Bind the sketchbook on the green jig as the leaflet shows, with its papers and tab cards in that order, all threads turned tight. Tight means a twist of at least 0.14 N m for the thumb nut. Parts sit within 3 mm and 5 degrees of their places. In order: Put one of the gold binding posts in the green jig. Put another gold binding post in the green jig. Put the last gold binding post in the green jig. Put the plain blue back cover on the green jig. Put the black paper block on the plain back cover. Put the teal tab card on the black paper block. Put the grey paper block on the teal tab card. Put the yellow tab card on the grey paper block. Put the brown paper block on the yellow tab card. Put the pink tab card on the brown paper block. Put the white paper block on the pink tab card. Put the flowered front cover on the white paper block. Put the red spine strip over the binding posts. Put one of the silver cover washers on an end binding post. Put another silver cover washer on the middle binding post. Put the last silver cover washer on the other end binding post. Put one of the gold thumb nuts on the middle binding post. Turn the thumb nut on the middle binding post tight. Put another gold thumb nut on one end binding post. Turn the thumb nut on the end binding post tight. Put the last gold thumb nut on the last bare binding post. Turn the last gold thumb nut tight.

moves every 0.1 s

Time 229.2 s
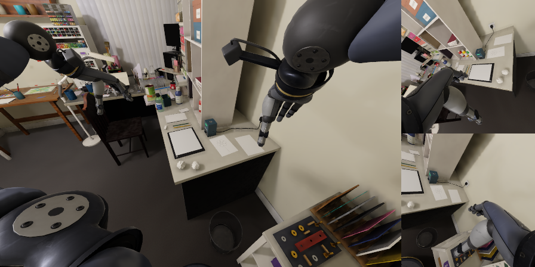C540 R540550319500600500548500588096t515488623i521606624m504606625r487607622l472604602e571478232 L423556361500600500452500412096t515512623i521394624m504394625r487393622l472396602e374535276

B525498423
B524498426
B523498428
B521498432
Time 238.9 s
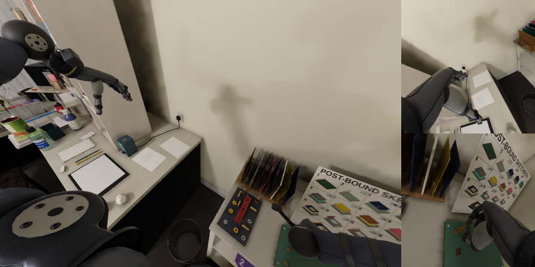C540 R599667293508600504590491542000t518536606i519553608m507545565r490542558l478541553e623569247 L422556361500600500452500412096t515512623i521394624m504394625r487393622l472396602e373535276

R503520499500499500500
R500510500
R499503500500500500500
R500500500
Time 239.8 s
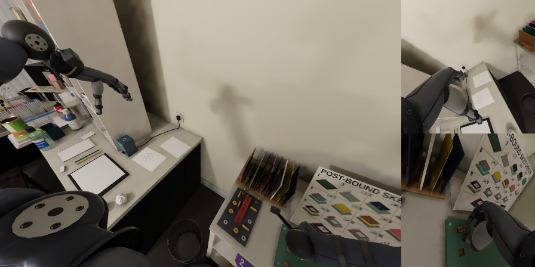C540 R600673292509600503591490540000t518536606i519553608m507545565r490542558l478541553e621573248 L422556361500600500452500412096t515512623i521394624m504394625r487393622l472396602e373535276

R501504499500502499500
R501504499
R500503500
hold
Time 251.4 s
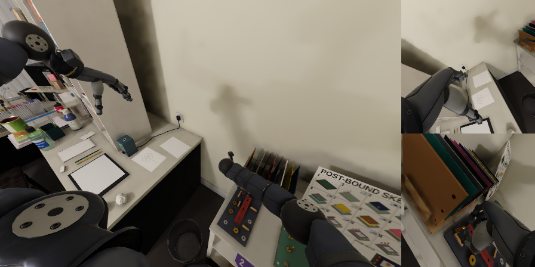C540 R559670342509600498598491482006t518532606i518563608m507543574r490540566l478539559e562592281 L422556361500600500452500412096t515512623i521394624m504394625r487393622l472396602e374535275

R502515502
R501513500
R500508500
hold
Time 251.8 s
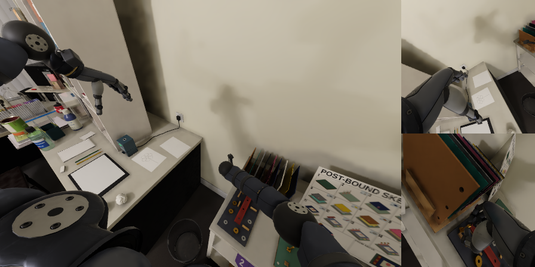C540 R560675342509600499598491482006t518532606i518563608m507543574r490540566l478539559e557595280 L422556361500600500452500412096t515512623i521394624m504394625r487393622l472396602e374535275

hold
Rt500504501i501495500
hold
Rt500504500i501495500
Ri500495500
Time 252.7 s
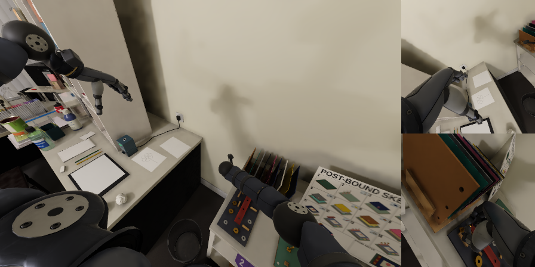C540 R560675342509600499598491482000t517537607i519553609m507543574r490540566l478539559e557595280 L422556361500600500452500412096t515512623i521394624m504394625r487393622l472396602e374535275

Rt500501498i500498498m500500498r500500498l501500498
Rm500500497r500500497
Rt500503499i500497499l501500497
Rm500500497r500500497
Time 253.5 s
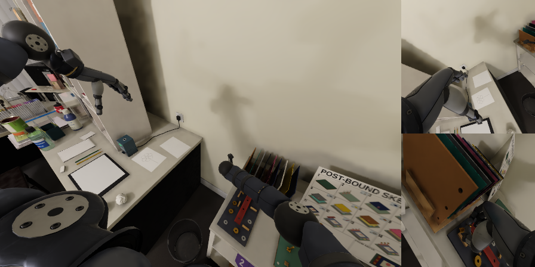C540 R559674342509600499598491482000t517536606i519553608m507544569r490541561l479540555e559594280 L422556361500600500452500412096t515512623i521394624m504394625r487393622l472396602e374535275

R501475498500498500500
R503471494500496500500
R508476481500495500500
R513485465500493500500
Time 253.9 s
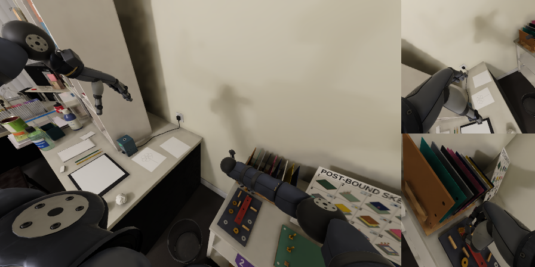C540 R561662338509600500599491487000t518536606i519553608m507544569r490541561l479540555e574589279 L422556361500600500452500412096t515512623i521394624m504394625r487393622l472396602e374535275

R518493451500491500500m499500499r500500499l500500499e559489480
R521498442499489501500t501504498i501496498m499500498
R522501438499487500500r500501498l500501498e553484473
R522501436499486500500t500505498m500501498r500501498e545474477
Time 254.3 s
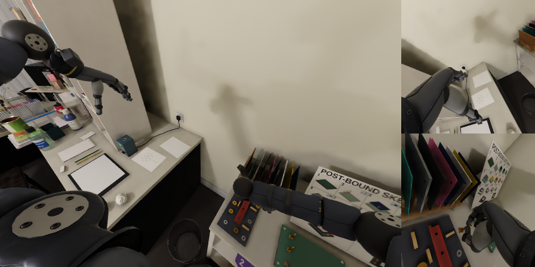C540 R569660315509600502599491504000t518536606i519553608m506544567r490541560l478540554e598584269 L422556361500600500452500412096t515512623i521394624m504394625r487393622l472396602e373535276

R523501436499486500500m500501498r500501498e540473476
R523502435499486500500r500501498l500500499e537482470
R523502435499486500500m500500498
R522502438499487500500
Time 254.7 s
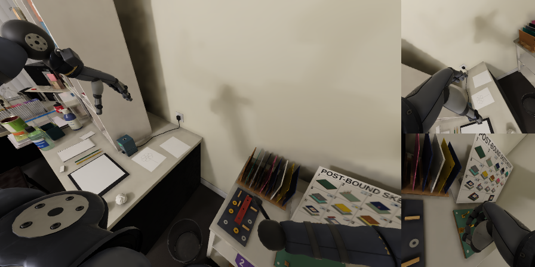C540 R578661290509600503597490523000t518536606i519553609m506545566r490542558l478541553e615575256 L422556361500600500452500412096t515512623i521394624m504394625r487393622l472396602e374535276

R517513452499490500500e521504466
R511526467499493500500e510515475
R505528483499495500500t501504498
R501522496500497500500t501503499i500497498m500500501r500500501
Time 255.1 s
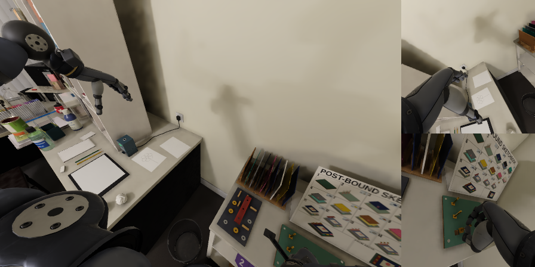C540 R585669271508600504592491537000t518536606i519553609m506544564r490543558l478541553e621579246 L422556361500600500452500412096t515512623i521394624m504394625r487393622l472396602e373535276

R500513501m500500502r500499502l501500501
Rm500500503
Rl501499502
hold
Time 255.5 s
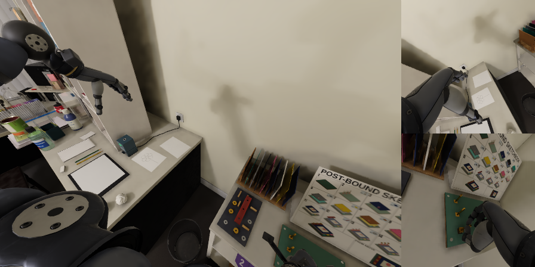C540 R585673271508600504592491538000t518536607i519553609m506544567r490542559l479541554e620581246 L422556361500600500452500412096t515512623i521394624m504394625r487393622l472396602e373535276

hold
R499500500500498500500
R499502500500497499500
R499503499
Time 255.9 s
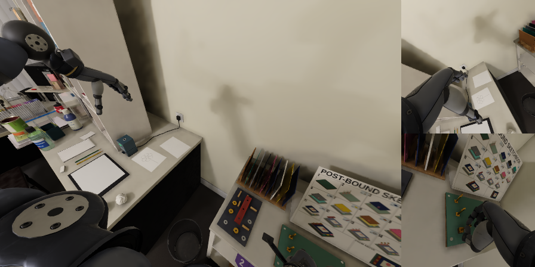C540 R585673271508600504591491539000t518536607i519553609m506544567r490541560l479540554e620581246 L422556361500600500452500412096t515512623i521394624m504394625r487393622l472396602e373535275

R500504499500499500500
R500503500
R500503500
hold
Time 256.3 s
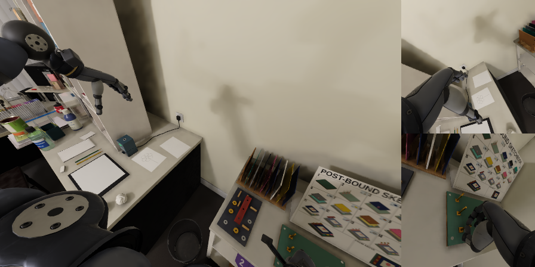C540 R585675271509600504591490541000t518536607i519553609m506544567r490541560l479540554e619582246 L422556361500600500452500412096t515512623i521394624m504394625r487393622l472396602e373535276

hold
hold
Rt500502499i500498499
Rt500501500i500499500
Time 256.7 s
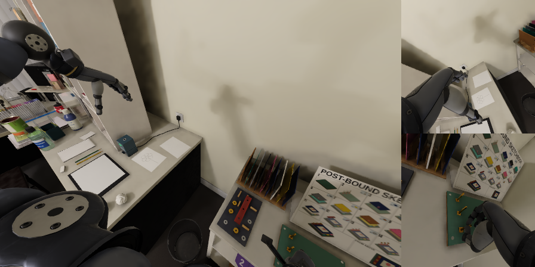C540 R585675271509600504591490541000t518536607i519553609m506544567r490541560l479540554e619582246 L422556361500600500452500412096t515512623i521394624m504394625r487393622l472396602e373535276

Rt500499500i500501500
Rt500497500i500503500
Rt500495500i499504500
Rt500494500i499508500m500500501r500500501l500500501
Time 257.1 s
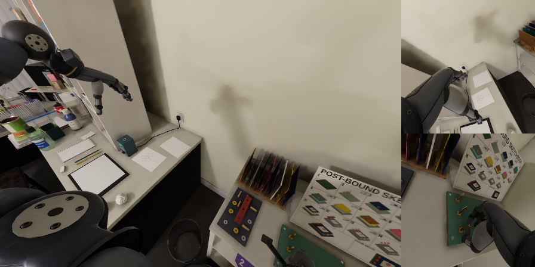C540 R585675271509600504591490541002t518533607i518556609m506544567r490541560l479540554e619582246 L422556361500600500452500412096t515512623i521394624m504394625r487393622l472396602e374535276

Rt500498500i499506499m500500502r500499503l500500502
Rm500501503r500499505l500499503
Rm500500502
Rm500500502l500499502
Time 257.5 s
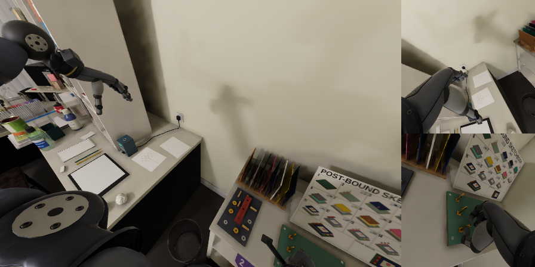C540 R585675271509600504591490541006t518532607i518562608m506545570r490540564l479539557e619582246 L422556361500600500452500412096t515512623i521394624m504394625r487393622l472396602e373535276

R500497500m500500502r500500502l500500502
R500492500m500500502
R500484500m500500502
R500476500m500500502
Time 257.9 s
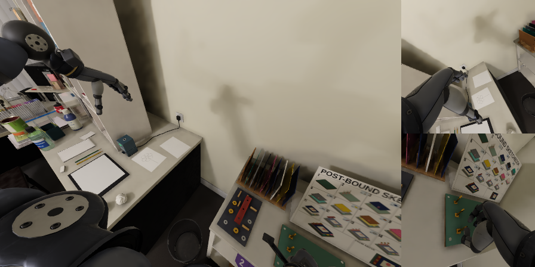C540 R585670271509600504591490541006t518532607i518562608m506544572r490540566l478539559e620579246 L422556361500600500452500412096t515512623i521394624m504394625r487393622l472396602e373535275

R500474500
R500479500m500500501
R500487500m500499501
hold
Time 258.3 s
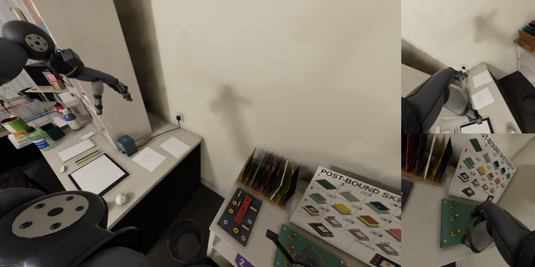C540 R585662271509600504591490541006t518532607i518562608m506544574r490540566l478539559e623574245 L422556361500600500452500412096t515512623i521394624m504394625r487393622l472396602e374535276

R500499500
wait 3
Li501500500r500507501l500501500
Li502500500m501500500r500533498l502518507
Lm502500500r502562474l505549500
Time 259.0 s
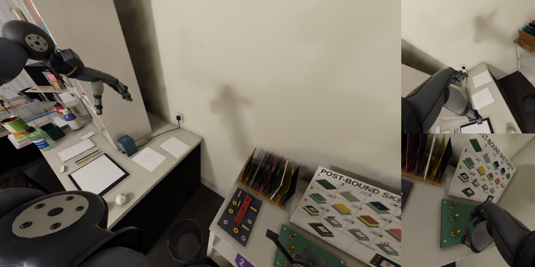C540 R585662271509600504591490541006t518532607i518562608m506543574r490540566l478539559e623574245 L422556361500600500452500412096t515512623i522395624m504394625r487404623l472400604e373535276

Li502500500r502556453l507563475
Lr503532451l505545455
Ll503517458
Lr500501490l500501479
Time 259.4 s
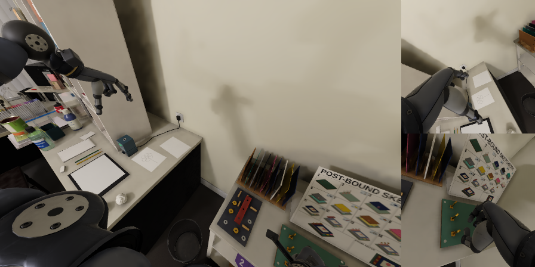C540 R585662271509600504591490541006t518532607i518562608m506543574r490540566l478539559e623574245 L422556361500600500452500412096t515512623i524395624m506394625r490460572l478462567e373535276

Ll501500496
Rt500500501i500501502m500500501 Lr500500498l501500498
Rt500494508i499509510m499502508
Rt500479517i500524517m498511532 Lr500500498
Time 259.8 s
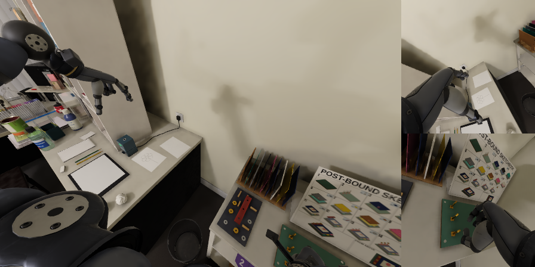C540 R585662271509600504591490541012t518529611i517567615m506544579r490540566l478539559e623574245 L422556361500600500452500412096t515512623i524395624m506394625r490461568l479462561e373535276

Rt500465516i503536514m499540547 Lr500500498
Rt498466509i504530506m500553541
Rt498475500i506519499m502546519 Lr500499499
Rt498488498m502526503 Lr500499499
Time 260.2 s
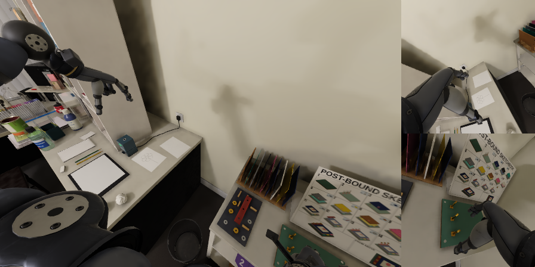C540 R585662271509600504591490541093t516491624i522603625m506596626r490540566l478539559e623574245 L422556361500600500452500412096t515512623i524395624m506394625r490460567l479461560e373535276

Ri503504499m501514499
Rm500508500
hold
R500499500499501500500t499507501i500488501m500489500 L501501500t500493501i500510501m500507500
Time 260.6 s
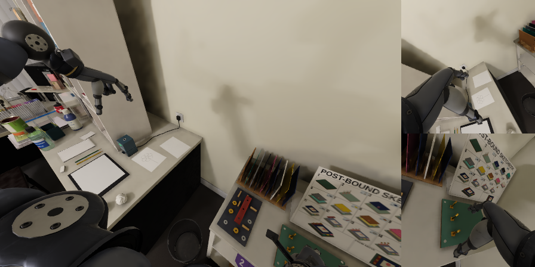C540 R585662271509600504591490541096t516488623i524606624m506606625r490540566l478539559e623574245 L422556361500600500452500412096t515512623i524395624m506394625r490460566l479461560e373535276

R500497501498503501500t499512501i500484501 L502504501499499500500t500488501i500515501m500512500
R500493503496507503500t500514501i500486501m500488500 L504510504498498501500t500488501i500514500m500512500
R499488504493513506500t500513500i500488500m500488500 L507518506497497502500t500487500i500511500m500512500
R498484507491519508500t500512500i500487500m500488500 L511525508496496503500t500487500i500512500m500512500
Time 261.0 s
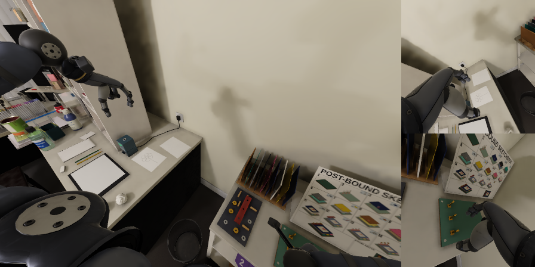C540 R584658272502600495596499527068t515504624i524586625m506589625r490540566l478539559e623572245 L425562363498600496455496411071t515497624i524413625m506409625r490460566l479461560e374535278

R497480510489525510500t500513500i500488500m500488500 L514531511496495503500t500487500i500513500m500512500
R494477512488531511500t500513500i500488500m500488500 L515535512495495503500t500487500i500512500m500512500
R492475514488537511500t500511500i500488500m500488500 L517536512495495503500t500489500i500512500m500512500
R490475514489540510500t500510500i500488500m500488500e496494509 L518536511496494503500t500490500i500512500m501512500
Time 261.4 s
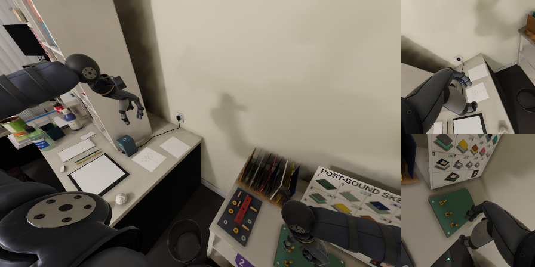C540 R580647277480597483596515476038t515519624i524570625m506573625r490540566l478539559e624568246 L431577368494599489463487408040t515481624i524429626m506425625r490460566l479461560e376537287

R489477514490541509500t500509500i500488500m500488500e495486513 L519536509497494503500t500491500i500511500m501512500
R489479515491542507500t500510500i500494500m500489500e496490510 L520535508498494504500t500490500i500506500m500511500
R489480515491542506500t500510500i500496500m500495500e498499504 L522534506498495504500t500491500i500504500m500505500
R488482514492542506500t500504500m500496500e499502501 L523534505499495503500t500496500m500504500
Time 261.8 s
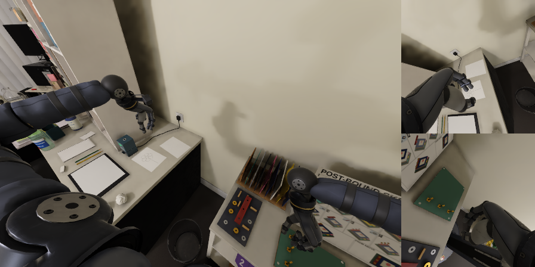C540 R576639283463592488566517427018t515529624i524562626m506562625r490540566l478539559e622565249 L439591371490598484471482406020t515472625i524437626m506436625r490460566l479461560e379546299

R487483515493542505500t500504500 L524534504500495502500l500499499
R487484515492543504500t500502499i500498499m500497499 L525532502500496502500t501494498i499504499m500505498r500500499l500499498
R486485515492543503500t500502500i500499500m500499500 L526532501500496502500t500498500i500499500m500501500r501500500l500500499
R485485516493542503500 L528531500502496501500t500499500i500499500r501500500
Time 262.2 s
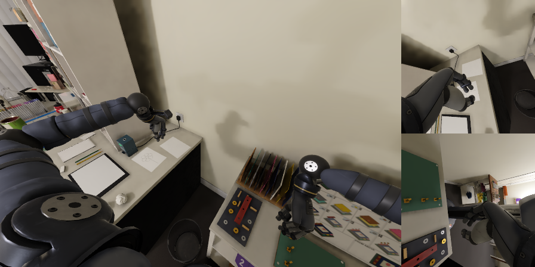C540 R569632291456590505507509401012t515532624i524560625m506560625r490540566l478539559e622566248 L450606372488598483478481404013t516467624i523440625m507439624r490460566l479461559e385559309

R485487516492542503500i500501500m500501500 L529530498502496500500r500500501l500500501
R485488516492543503500 L530527496503497500500r499500500
R484489517492542503500 L531526495503497499500
R483490517491542504500 L532525494503497498500
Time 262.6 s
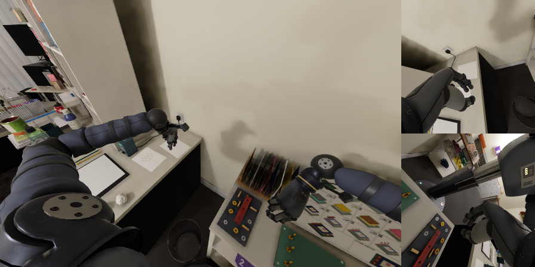C540 R562626299461590521445496416013t515532625i524561625m506561625r490540566l478539559e625568243 L463618371490599486483485403015t515468624i524438625m507438625r490460566l479461560e392571316

R482491518491542504500 L533524493504497498500
R483493518491541505500 L533522491504497497500
R485494517491537506500 L533520489504498496500
R487496515492532505500 L531517489504498496500
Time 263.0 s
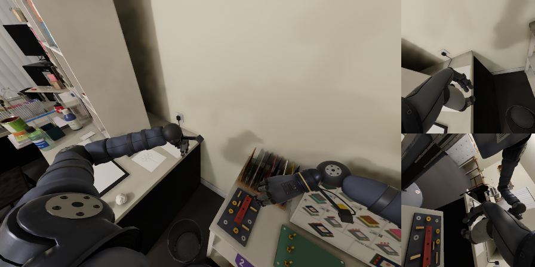C540 R555622309471591529407480470013t515532625i524561625m506561625r490540566l478539559e627568238 L480629367495600492487492401016t515468624i524438625m507438625r490460566l479461560e401583319

R488498512494526504500 L526513490503498496500
R491499508496519504500 L520510492503499496500
R494499505498512503500 L513506495
R497500503499506501500 L507503497501500499500
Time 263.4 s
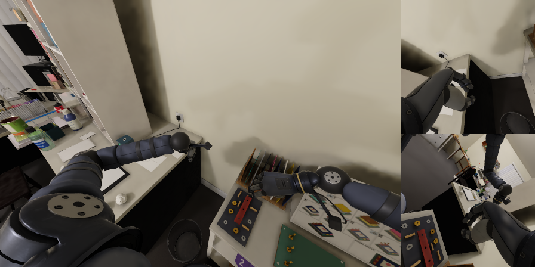C540 R552622312474592530403474496013t515532625i524561625m506561625r490540566l478539559e628568236 L488633364500600496488496401016t515468624i524438625m507438625r490460566l479461560e406590320

L503501499
hold
hold
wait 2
R499498501501501501500
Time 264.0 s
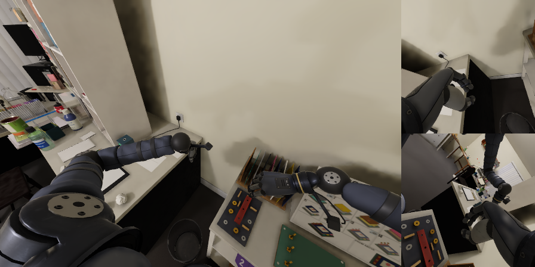C540 R552622312475592530403474497013t515532625i524561625m506561625r490540566l478539559e628568236 L488633364500600496488496401016t515468624i524438625m507438625r490460566l479461560e407590320

R498496505502502502500
R498494509503502504500e499499503
R498492514505502506500e499500503
R498490518506504506500e499500503
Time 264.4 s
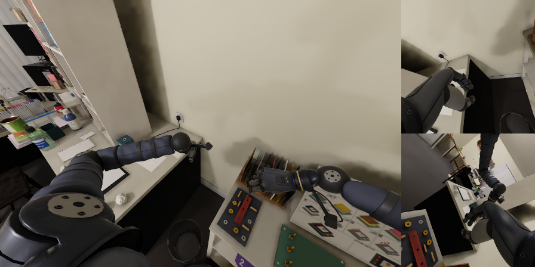C540 R551620316471589534405470498013t515532625i524561625m506561625r490540566l478539559e628568237 L488633364500600496488496401016t515468624i524438625m507438625r490460566l479461560e407590321

R498488522507506507500e498500505
R499485526509507508500e498500505
R503483530510508509500e498502504
R507482535510511509500e497503506
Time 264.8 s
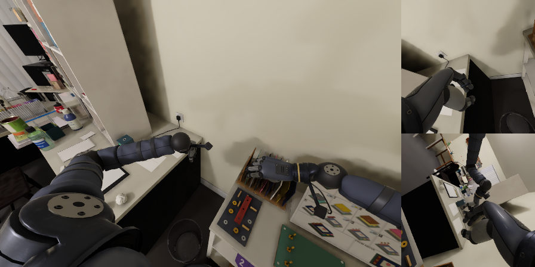C540 R550612328465580549409458503013t515532625i524561625m506561625r490540566l478539559e627568239 L488633364500600496488496401016t515468624i524438625m507438625r490460566l479461560e407590320

R511482538511514508500e497502506
R515482541511516507500e497502506
R522483543510518505500e496503508
R528486543509520504500e496502508
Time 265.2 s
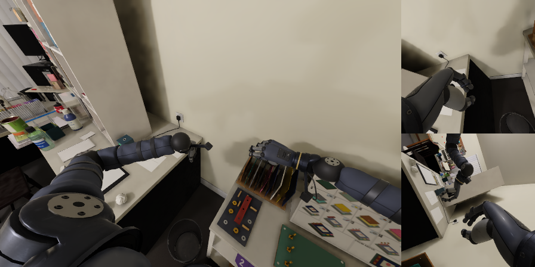C540 R557604347471567568417447517013t515532625i524561625m506561625r490540566l478539559e625568242 L488633364500600496488496401016t515468624i524438625m507438625r490460566l479461560e407590320

R534490542508522502500e496501508
R540495540505523500500e495503509
R545500537502524499500e495504508
R548506531499525497500
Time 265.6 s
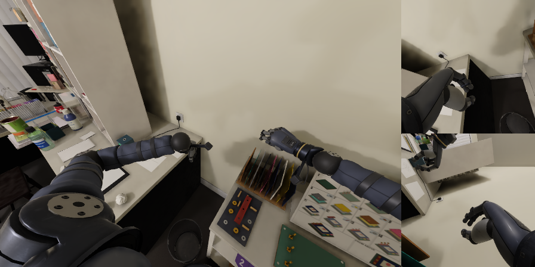C540 R573601364492561579425444536013t515532625i524561625m506561625r490540566l478539559e623569246 L488633364500600496488496401016t515468624i524438625m507438625r490460566l479461560e406590320

R549513525495524496500e495504507
R548518518491522495500e494504510
R544525510487520495500e494503510
R539529503483517495500e494503509
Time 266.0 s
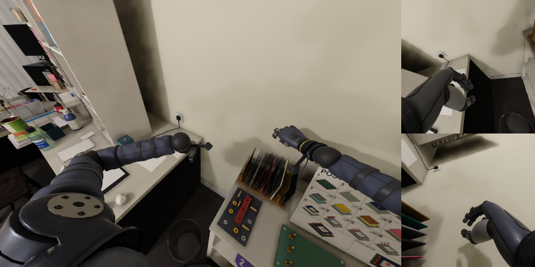C540 R597610373525570567442456568013t515532625i524561625m506561625r490540566l478539559e621570250 L488633364500600496488496401016t515468624i524438625m507438625r490460566l479461560e406590320

R534530497481513495500e494503508
R527530491479509497500e494502508
R522527487479506499500e495499507
R515523485480502500500e495498508
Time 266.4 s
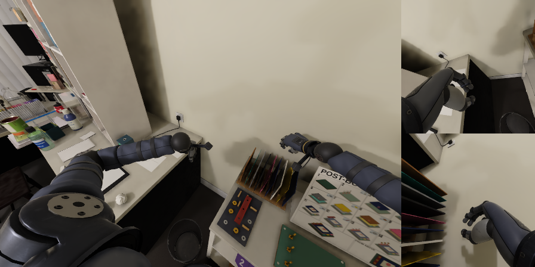C540 R611623369537585538452483586013t515532625i524561625m506561625r490540566l478539559e618570254 L488633364500600496488496401016t515468624i524438625m507438625r490460566l479461560e406590320

R509519483481498502500e496496507
R502515483482495504500
R497511483483493506500
R492507484486491508500e496498506
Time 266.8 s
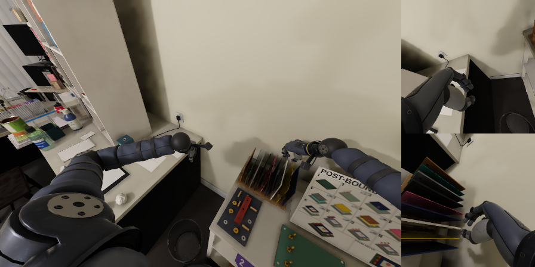C540 R612631361530594515446504584013t515532625i524561625m506561625r490540566l478539559e616570257 L488633364500600496488496401016t515468624i524438625m507438625r490460566l479461560e406590320

R489504485488490509500e496497506
R487500488491489509500e496496505
R486498490493489510500e495499506
R486495491495489510500e496499505
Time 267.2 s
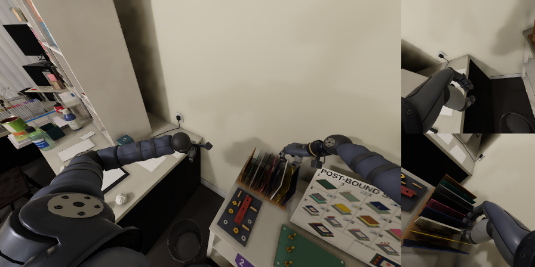C540 R607632355517598506434507575013t515532625i524561625m506561625r490540566l478539559e614568259 L488633364500600496488496401016t515468624i524438625m507438625r490460566l479461560e406590320

R486493493497490509500e497498504
R488492495499491509500e497499505
R490493496499492508500e497498503
R491493496500493507500e498500504
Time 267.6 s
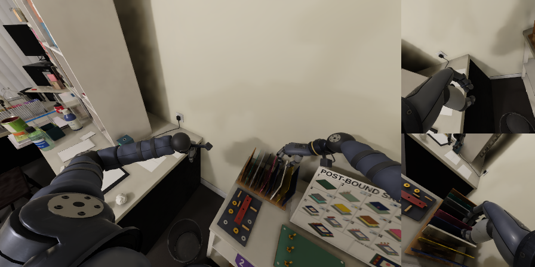C540 R600629352501600503422499563013t515532625i524561625m506561625r490540566l478539559e613568261 L488633364500600496488496401016t515468624i524438625m507438625r490460566l479461560e407590320

R493493498501495505500e499500503
R495495498501496504500e499500503
R497498499e499500503
R499499500500499501500e499499501
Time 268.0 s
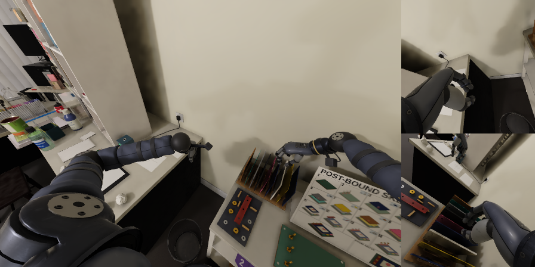C540 R597627351495600504419493558013t515532625i524561625m506561625r490540566l478539559e613568261 L488633364500600496488496401016t515468624i524438625m507438625r490460566l479461560e406590320

hold
hold
hold
R500507500 L506502497501499498500
